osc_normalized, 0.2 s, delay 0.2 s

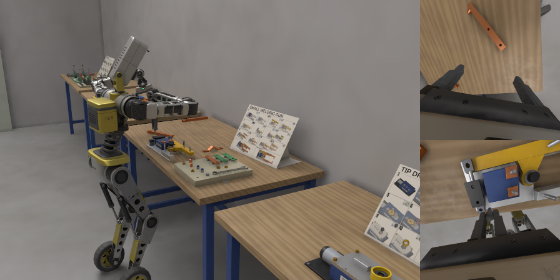R 267 14 985, 1 -1 -100, -11 -99 1, 16. L 434 383 1060, 19 -17 -97, -76 60 -26, 110. Base. Camera -924 -2087 1664, 58 76 -30, 79 -61 0

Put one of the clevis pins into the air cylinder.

[-0.011, 0.036, -0.048, -0.001, -0.003, -0.004, 1.00, 0.000, 0.000, 0.000, 0.000, 0.000, 0.000, -1.00, 0.000, 0.000, 0.000]
